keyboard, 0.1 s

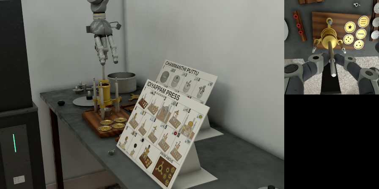R -192 349 1784, 3 100 -5, 40 -6 -91, 5, tips 0 -16 175, 30 94 176, 0 13 177, -30 95 176. Base. Camera 1437, -1 29 96, 100 3 0

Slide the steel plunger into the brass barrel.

> f6 x5
